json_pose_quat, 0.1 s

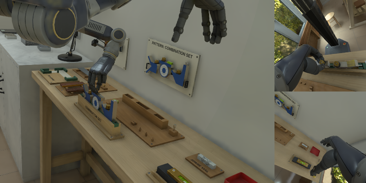R 411 -321 442, 0 0 -100, 100 0 0, 96, tips 15 -12 123, 21 106 124, 4 106 125, -13 107 122, -28 104 102. L 413 174 127, 0 0 -100, 89 46 0, 8, tips 16 -35 124, 24 -59 125, 6 -58 125, -10 -41 57, -21 -41 52. Base. Camera -96 -798 534, 56 75 -34, 82 -56 12
{"right": {"position": [0.411, -0.321, 0.442], "rotation": [0.000, -0.707, -0.707, 0.001], "gripper": 0.096, "thumb": [0.015, -0.012, 0.123], "index": [0.021, 0.106, 0.124], "middle": [0.004, 0.106, 0.125], "ring": [-0.013, 0.107, 0.122], "little": [-0.028, 0.104, 0.102]}, "left": {"position": [0.413, 0.174, 0.127], "rotation": [0.001, 0.521, 0.853, -0.002], "gripper": 0.008, "thumb": [0.016, -0.035, 0.124], "index": [0.024, -0.059, 0.125], "middle": [0.006, -0.058, 0.125], "ring": [-0.010, -0.041, 0.057], "little": [-0.021, -0.041, 0.052]}, "base": [0.000, 0.000, 0.000]}

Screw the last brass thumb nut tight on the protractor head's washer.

{"right": {"rotation": [0.001, -0.707, -0.707, 0.001]}, "left": {"position": [0.412, 0.175, 0.127], "rotation": [0.001, 0.684, 0.730, -0.001], "gripper": 0.000, "thumb": [0.017, -0.052, 0.117], "index": [0.022, -0.050, 0.122], "middle": [0.005, -0.049, 0.121], "ring": [-0.011, -0.042, 0.057]}}
